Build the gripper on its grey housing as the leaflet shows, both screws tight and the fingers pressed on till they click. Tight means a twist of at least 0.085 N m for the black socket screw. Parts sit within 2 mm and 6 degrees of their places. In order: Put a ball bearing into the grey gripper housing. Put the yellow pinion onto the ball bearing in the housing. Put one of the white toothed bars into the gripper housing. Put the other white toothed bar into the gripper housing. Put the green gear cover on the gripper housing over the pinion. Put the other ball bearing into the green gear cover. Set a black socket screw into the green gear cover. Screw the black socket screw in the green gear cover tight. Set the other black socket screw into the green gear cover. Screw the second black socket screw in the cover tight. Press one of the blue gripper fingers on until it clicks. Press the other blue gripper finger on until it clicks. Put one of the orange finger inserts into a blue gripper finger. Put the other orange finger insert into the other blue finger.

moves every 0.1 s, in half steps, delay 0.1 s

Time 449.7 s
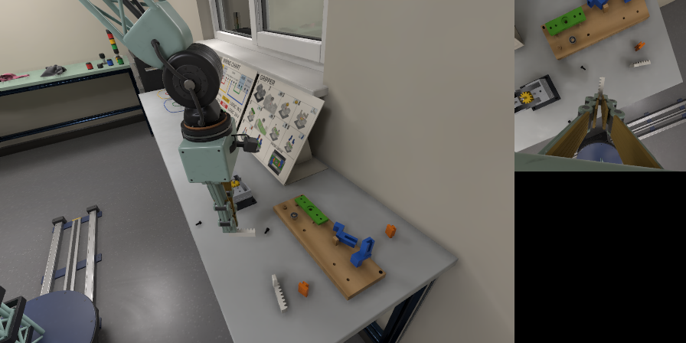C535 R476604358502600500495500400006e398431356

R506470538499452504500
R506490548500438502500
R507502553500434500500
R507502553500432500500
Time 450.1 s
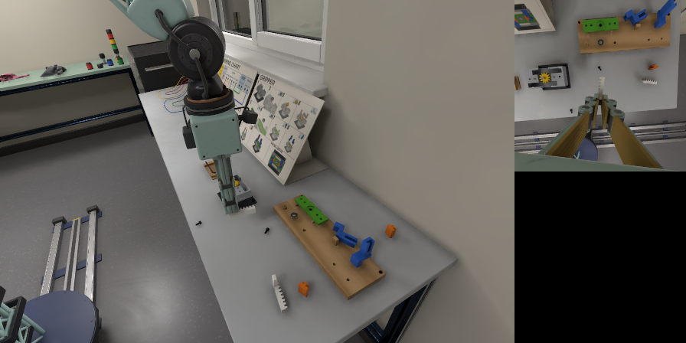C535 R478601367501600499536499407006e397430362

R507500553502432500500
R506500555502432500500
R507500553502432500500
R507500553502432500500
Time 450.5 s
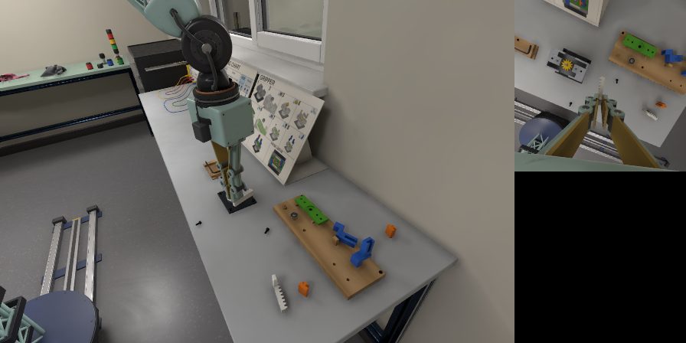C535 R479601378500600499577500437006e397431368

R507500553502432500500
R505500552500432500500
R506500555500432498500
R507502553502434498500
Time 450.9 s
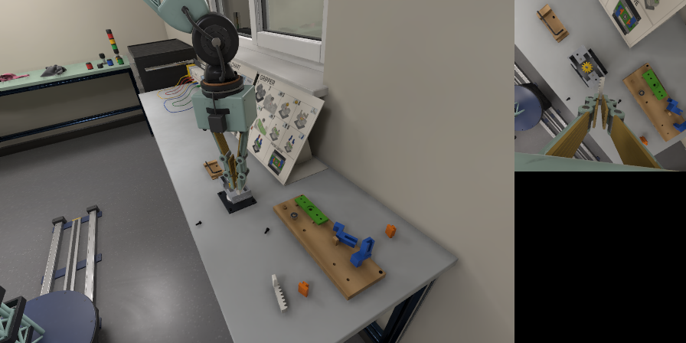C535 R481601391500600499599500489006e397433375

R507500553502432500500
R507500553502434500500
R506504548500440500500
R504512540500448498500
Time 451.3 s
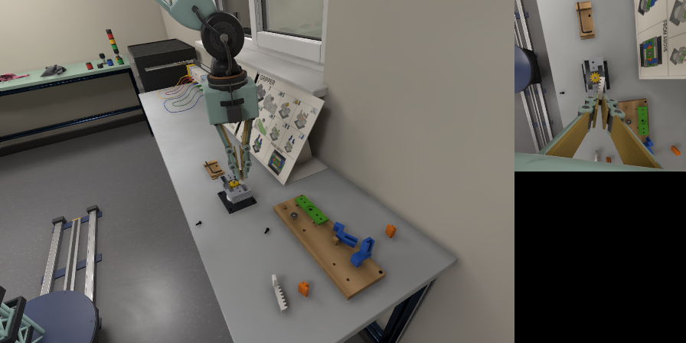C535 R482601400499600499595501530006e398436382

R503522525502466498500
R502530511502486500500
R502526502
R500514500
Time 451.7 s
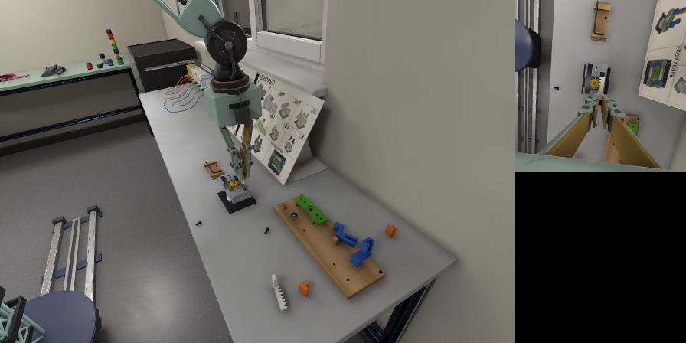C535 R482607404499600500589501545006e400440384

R498502500500500498500
hold
hold
hold
